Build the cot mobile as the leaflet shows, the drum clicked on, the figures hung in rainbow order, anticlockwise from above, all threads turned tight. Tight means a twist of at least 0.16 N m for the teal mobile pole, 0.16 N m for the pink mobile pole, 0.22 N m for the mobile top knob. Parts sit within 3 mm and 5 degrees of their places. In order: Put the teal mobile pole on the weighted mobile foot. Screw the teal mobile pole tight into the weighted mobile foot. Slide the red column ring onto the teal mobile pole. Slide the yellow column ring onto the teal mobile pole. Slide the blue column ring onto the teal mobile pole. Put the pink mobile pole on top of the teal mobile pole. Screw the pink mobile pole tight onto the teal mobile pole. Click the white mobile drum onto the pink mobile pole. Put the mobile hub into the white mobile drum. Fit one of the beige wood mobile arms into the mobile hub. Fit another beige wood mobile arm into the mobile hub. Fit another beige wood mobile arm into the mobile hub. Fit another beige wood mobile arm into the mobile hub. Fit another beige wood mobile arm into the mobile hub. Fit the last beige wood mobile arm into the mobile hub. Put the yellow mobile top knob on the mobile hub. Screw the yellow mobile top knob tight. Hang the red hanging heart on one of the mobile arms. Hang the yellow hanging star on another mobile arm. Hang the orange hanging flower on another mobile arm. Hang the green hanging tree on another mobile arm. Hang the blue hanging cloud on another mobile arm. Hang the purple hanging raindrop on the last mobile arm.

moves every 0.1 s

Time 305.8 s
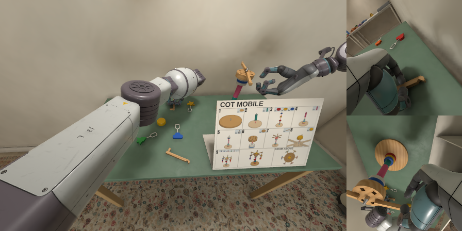C544 R600564377413510548504599486008t524538633i526579635m509554593e672544243 L503632417491600500599509511000t525457632i529430635m509446587e477556324 E498543

L497478498500502498500t501487494i502513493m500500496
L492466497500504497500t501487494m500500496e457472510
L483461495500509495500
L477464491499513493500m500500496e428465508
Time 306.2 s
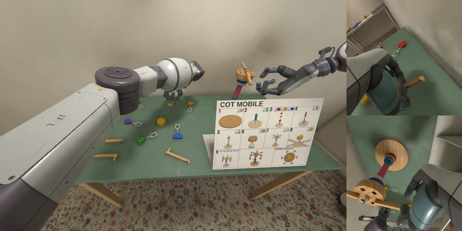C544 R600564377413510548504599486008t524538633i526579635m509554593e672544244 L499620415495600501600505502000t524457632i528430636m509446582e462547328 E498543

L470467488499516491500e417464502
L465465484498520490500
L460463481497523489500m500499498
L458462478497525490500
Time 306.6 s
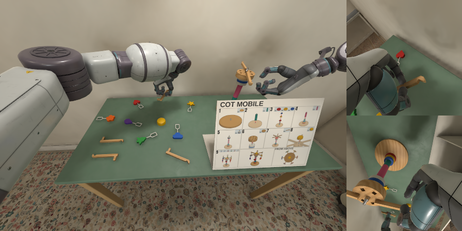C544 R600564376413510548504599486008t524538633i526579635m509554593e672544243 L485606408508600499596492474000t524457632i528430636m509445579e428534327 E498543

L458462476497526491500e419475476
L459462475496526493500e427476472
L459463474496526495500e432478468
L460464473496526496500
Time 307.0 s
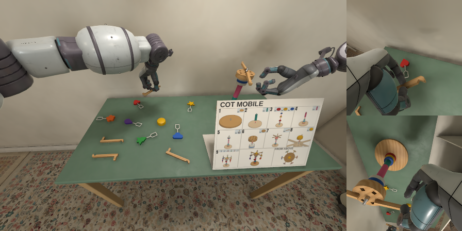C544 R600564377413510548504599486008t524538633i526579635m509554593e672544243 L469591398514598490580483442000t524457632i528430636m509445579e397525316 E498543

L461464472497526497500
L461464472498526498500
L461465471499526499500e448489460
L462465470500526500500e452488457
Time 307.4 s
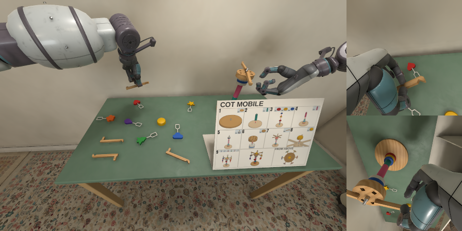C544 R600564377413510548504599486008t524538633i526579635m509554593e672544243 L454577386512598484554480418000t524457632i528430636m509445579e375520300 E498543

L463465469501526501500
L463466468502526501500
L463466468502526501500
L462466468503526501500
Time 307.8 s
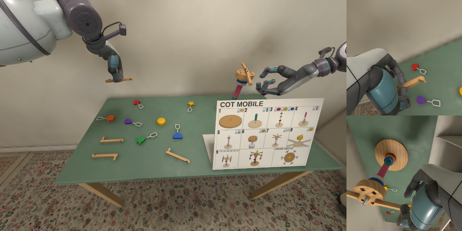C544 R600564377413510548504599486008t524538633i526579635m509554593e672544243 L439563373504599485521484403000t524457632i528430636m509445579e357518282 E498543

L462466467505526501500e464501447
L462466467506525500500
L463466468506525500500
L463467469506524499500
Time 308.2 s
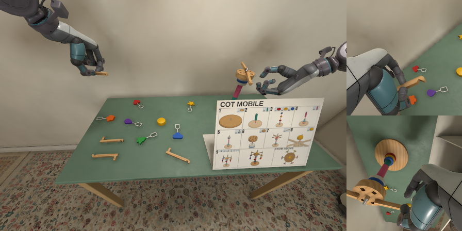C544 R600564376413510548504599486008t524538633i526579635m509554593e672544244 L424549360499600494485493401000t524457632i528430636m509445579e344520260 E498543

L467471473506522498500
L475479481505516498500
L484487489503510499500t503487494
L493495496
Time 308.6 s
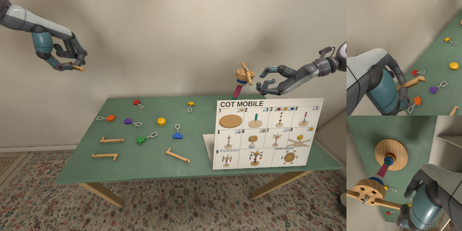C544 R600564377413510548504599486008t524538633i526579635m509554593e672544244 L415541353500600501465501406000t525457633i528430636m509445579e337523245 E498543

hold
hold
L500500500
hold
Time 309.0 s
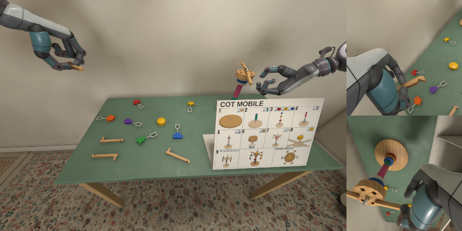C544 R600564376413510548504599486008t524538633i526579635m509554593e672544243 L415541353500600500466500406000t525457633i528430636m509445579e337523245 E498543

hold
L500500500500501500500
R500501500 Le500495498
hold
Re500495499 L500500500e500495498
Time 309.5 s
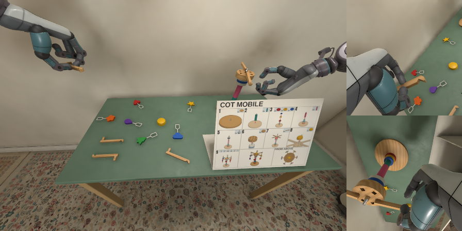C544 R600564377413510548504599486008t524538633i526579635m509554593e672544243 L415542354500600500465500406000t525457633i528430636m509445579e337523244 E498543

Re500494499 Le500496498
Re500492499 Le500493498
R500501500e500492499 L500501500e499492497
Re499490499 Le499491497
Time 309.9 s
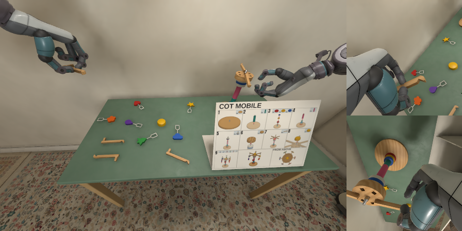C544 R600567377413510548504599486008t524538633i526579635m509554593e672544244 L415545354500600500465500406000t525457633i528430636m509445579e337523244 E498543

Re499488499 Le499490496
Re499487499 Le500487495
Re500487499 Le499487496
R500501501e499486499 Le499487496
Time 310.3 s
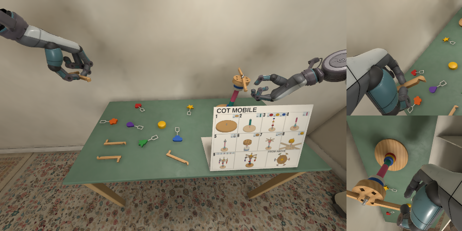C544 R600574379413510548504599486008t524538633i526579635m509554593e672546245 L414551356500600500465500406000t525457633i528430636m509445579e336525244 E498543

Re499484499 Le499485496
Re499483499 L500501500e500484495
Re499483499 Le499484496
Re499483499 Le500483496
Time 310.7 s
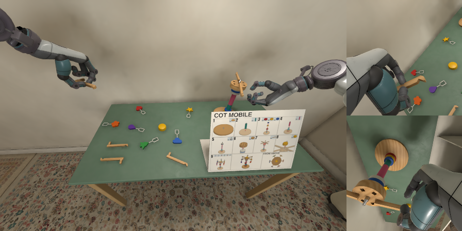C544 R600584381413510548504599486008t524538633i526579635m509554593e671548247 L414561358500600500465500406000t525457633i528430636m509445579e336528245 E498543

Re499482500 L500500501e500481496
R500502500e499484500 Le500484496
Re499487500 Le500486497
Re499488500 Le499486498
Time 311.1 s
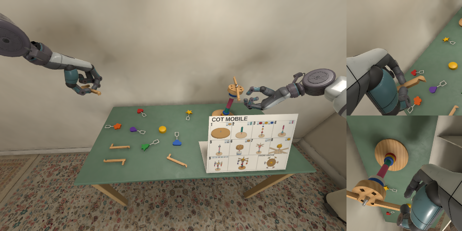C544 R600592383413510548504599486008t524538633i526579635m509554593e671550249 L414569360500600500465500406000t525457633i528430636m509445579e336530245 E498543

Re498487500 Le500486497
Re498484501 Le500483497
Re498483501 Le500481497
Re498484501 Le501482498
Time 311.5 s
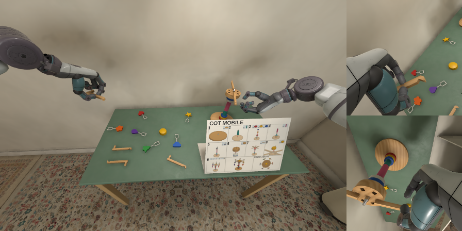C544 R600601386413510548504599486008t524538633i526579635m509554593e670554252 L414578363500600500465500406000t525457633i528430636m509445579e336532247 E498543

Re498485501 Le501483498
Re497486501 Le501483498
Re497484502 Le501480498
Re497485502 Le502480498
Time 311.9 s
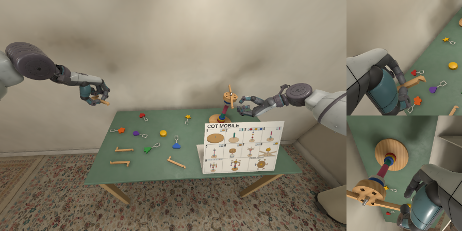C544 R600610389413510548504599486008t524538633i526579635m509554593e669557256 L414588366500600500465500406000t525457633i528430636m509445579e336534249 E498543

Re496486502 Le502482499
Re495485502 Le502479499
Re495482502 Le503476499
R500501500e495484502 L500500500e503477499
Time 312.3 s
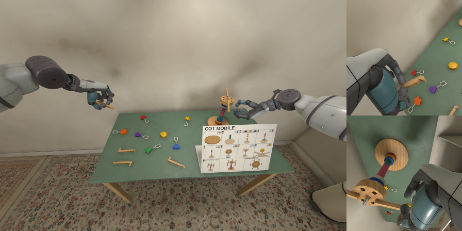C544 R599621394413510548504599486008t524538633i526579635m509554593e667561262 L414598371500600500465500406000t525457633i528430636m509445579e337536254 E498543

Re495488502 Le503483499
R500499500e496491501 L500499500e503486499
Re497492500 Le502489499
Re497494500 Le502491499
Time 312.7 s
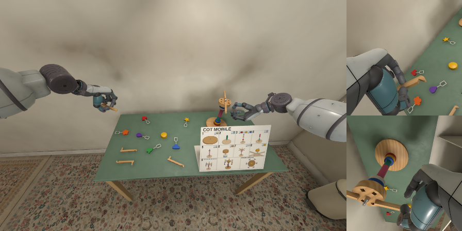C544 R599628399413510548504599486008t524538633i526579635m509554593e665565267 L414606376500600500465500406000t525457633i528430636m509445579e338537259 E498543

R500498500 L500498500
R500497500 L500497500
R500499500 Le500497499
hold
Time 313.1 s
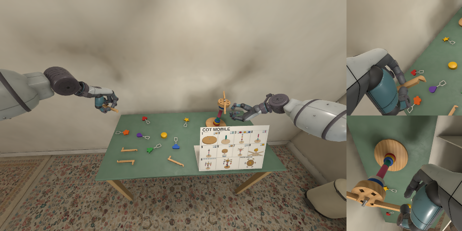C544 R599631400413511548504599485008t524538633i526579635m509554593e664566269 L413608377500600500465500406000t525457633i528430636m509445579e338538260 E498543

hold
hold
hold
hold
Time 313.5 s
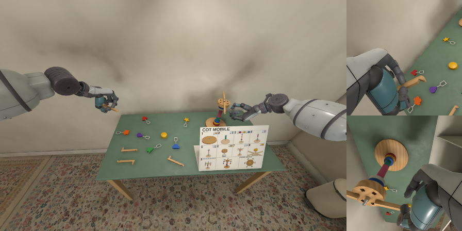C544 R599631401413511548504599486008t524538633i526579635m509554593e664566269 L413608378500600500465500406000t525457633i528430636m509445579e338538261 E498543

R500499500 L508499503500496500500
L518501506500492500500
L534502511499486500500
L546504516498481501500e522494546
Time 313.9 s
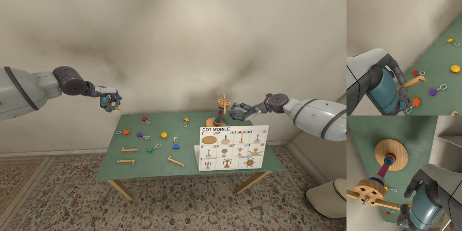C544 R599631401413511548504599486008t524538633i526579635m509554593e664566270 L420609380500600499475499403000t525457633i528430636m509445579e341538267 E498543

L555505519498476501500e531493558
L557505521497474501500e539493563
L557504521496473500500e546495565
L556503521495473499500e552495564
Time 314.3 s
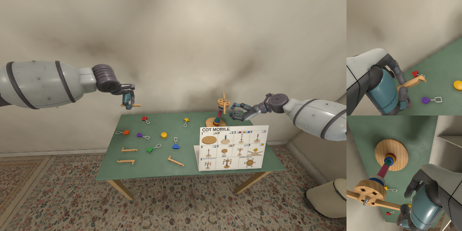C544 R599630401413510548504599486008t524538633i526579635m509554593e664566269 L442611388501600494510494401000t525457633i528430636m509445579e355535291 E498543

L556506520493472498500e556498561
L556504522492471497500e559500556
L555503522492471496500e561501551
L554505522492471495500e561505545
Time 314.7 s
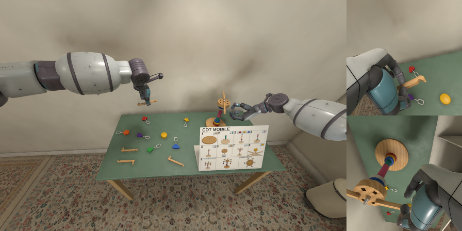C544 R599630401413511548504599486008t524538633i526579635m509554593e664566269 L464613396510598485547483413000t525457633i528430636m509445579e378535314 E498543

L554505521492471493500e559509539
L553502522492471491500e558510533
L552504521492471490500t503487494e555513527
L552504521493472489500e553515523
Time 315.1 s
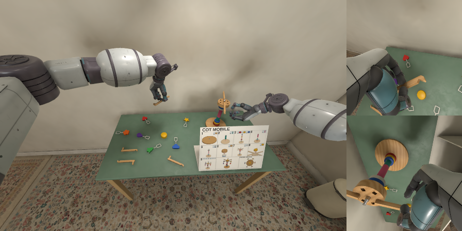C544 R599631401413511548504599486008t524538633i526579635m509554593e664566269 L487614404528594481574466442000t525457633i528430636m509445579e402539328 E498543

L552504521494472488500e549516519
L552504520495472487500e546517515
L551504520496473486500e543518512
L552503520497474486500e541517509
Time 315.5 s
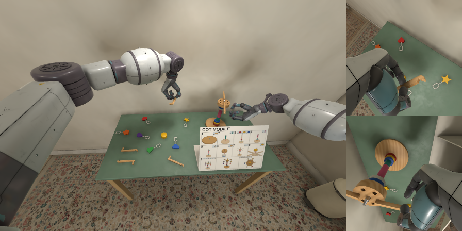C544 R599631401413511548504599486008t524538633i526579635m509554593e664566269 L509616413550586489583449477000t525457633i528430636m509445579e421546334 E498543

L552505519497474485500e538518507
L553505519498475485500e536517505
L552503520500476485500e533516503
L553503519501477485500e533516501
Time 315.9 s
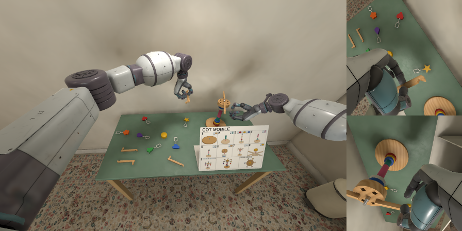C544 R599630401413511548504599486008t524538633i526579635m509554593e664566269 L531617422567574507573433508000t525457633i528430636m509445579e437553337 E498543

L553504518502477484500e532516500
L554503519503478485500e533514499
L554504519504480486500e534514499
L553505518504482487500e535513497
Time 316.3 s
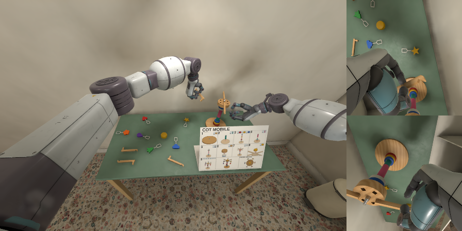C544 R599630401413511548504599486008t524538633i526579635m509554593e664566270 L551618430575561528556421525000t525457633i528430636m509445579e452559337 E498543

L542503514504486489500e528509497
L530500511504490492500
L521501508503492494500
L522501507503493494500e519513496
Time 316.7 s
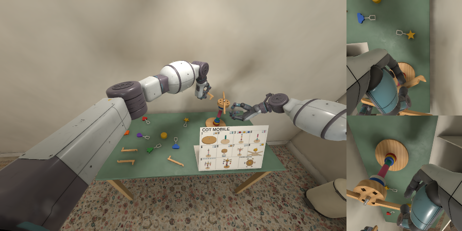C544 R599631401413511548504599486008t524538633i526579635m509554593e664566270 L568619436575548545538413531000t525457633i528430636m509445579e463562336 E498543

L524500508503493495500e525529491
L527502510503493494500e536541485
L528505511503492494500e543539482
L529502511504491494500e544525482
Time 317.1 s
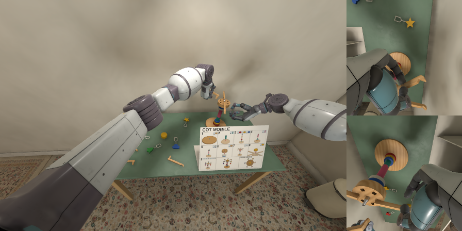C544 R599631401413511548504599486008t524538633i526579635m509554593e664566269 L578620440574541553528409531000t525457633i528430636m509445579e477575330 E498543

L526501509504491495500e538512485
L521502507503493496500e530505488
L512501505503496497500e517502493
L505500503e506502497
